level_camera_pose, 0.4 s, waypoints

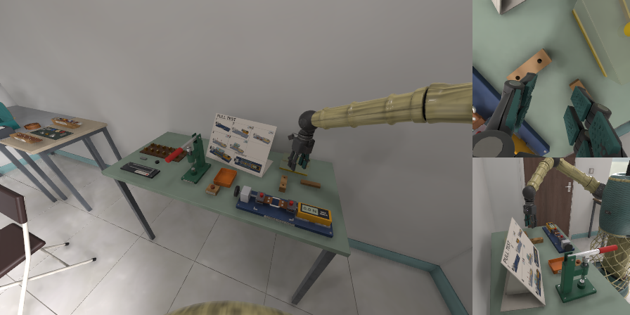R 307 486 630, 0 100 -1, 96 1 27, 50. Base. Camera 625, 0 57 82, 100 0 0
R577621407500600499596501527050 B500500500

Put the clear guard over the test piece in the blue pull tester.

R585621429500600500599500483052
